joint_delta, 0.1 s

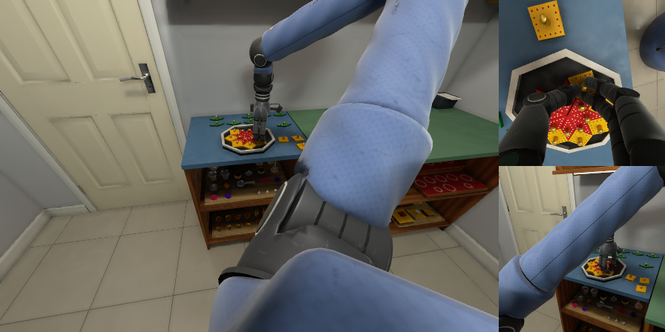R joints 18 129 -42 114 -56 25 -1, 380 -792 824, 0 0 -100, -22 98 0, 1, tips 0 -13 176, 15 13 178, -15 9 177. Torso joints 444. Base. Head -64 39. Camera 89 -84 1270, 34 -69 -63, -90 -44 0

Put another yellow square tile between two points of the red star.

R500500500500501499500506t500496500i500503500m500504500
